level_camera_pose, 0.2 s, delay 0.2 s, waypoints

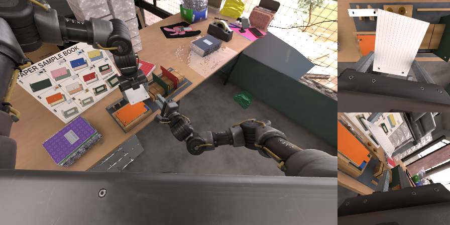R -52 531 404, -52 11 85, 26 -93 27, 26. L -161 517 429, 0 100 0, 87 0 49, 100. Base. Camera 1426, 0 85 52, 100 0 0
R487633351448511585526407527026 L460629357500600500587500549100 B500500500

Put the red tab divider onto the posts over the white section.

R500637366443524579552437557026 L453632350500600501600500497092
